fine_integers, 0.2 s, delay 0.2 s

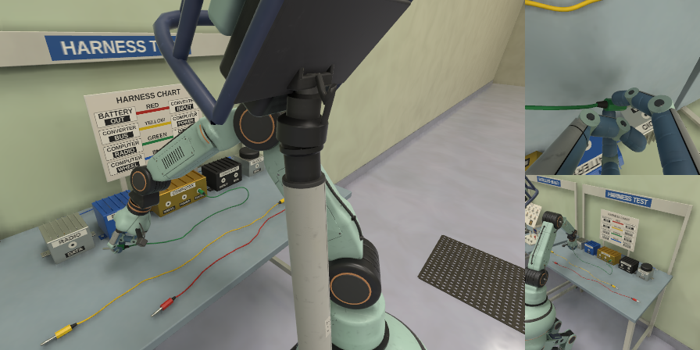R 509 302 75, 32 36 -88, 57 67 48, 19, tips 0 28 102, 12 1 141, -13 2 143. Base. Camera -201 460 638, 61 -64 -46, -71 -70 2
50906,30203,7510,9986,27036,6814,1950,0,2805,10176,1190,92,14137,-1310,203,14259,0,0,0

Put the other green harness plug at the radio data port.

51944,32022,7669,13576,24823,6375,494,0,2796,10183,-899,44,12947,868,-71,12997,-10,0,0
